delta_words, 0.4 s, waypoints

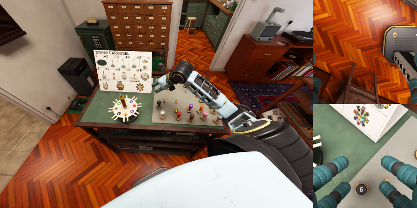R 15 425 457, -40 78 48, 77 0 64, 38, tips 19 -27 131, 19 27 132, -19 27 131, -19 -27 131. L -509 223 -55, 0 100 0, 90 0 43, 112, tips 19 66 131, 19 -66 131, -19 -66 131, -19 66 131. Base. Head -26 52. Camera 622, 0 79 61, 100 0 0

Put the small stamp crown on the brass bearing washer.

R right 140 down 41 away 87 tipaway 2 cw 13 tipleft 1 close 1t500500500i500500500m500500500r500500500 L right 0 tipaway 0 B500500500
